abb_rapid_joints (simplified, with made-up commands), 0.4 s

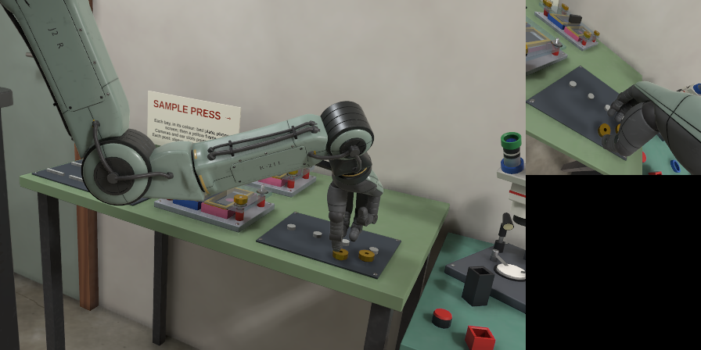R joints 69 15 95 32 -88 -53, 376 -450 47, 2 0 -100, 98 -19 2, 40, tips 19 27 148, 31 86 150, 8 86 150, -13 49 80. Torso joints 667. Camera -491 -542 431, 91 27 -31, 31 -95 8
MoveAbsJ [69.3,14.9,95.1,31.6,-88.0,-53.2], v10, fine, tool0;
g_MoveTo 39.9;
Set_thumb [19.0,26.9,148.3];
Set_index [31.0,85.9,149.9];
Set_middle [8.0,85.8,149.9];
Set_ring [-13.3,48.6,79.7];
Set_torso [666.6];

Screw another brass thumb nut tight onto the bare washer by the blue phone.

MoveAbsJ [70.3,17.7,87.7,35.5,-90.6,-65.6], v80, fine, tool0;
Set_thumb [19.1,26.8,148.3];
Set_index [31.0,85.5,149.9];
Set_middle [8.0,85.3,149.9];
Set_ring [-13.3,48.6,79.8];
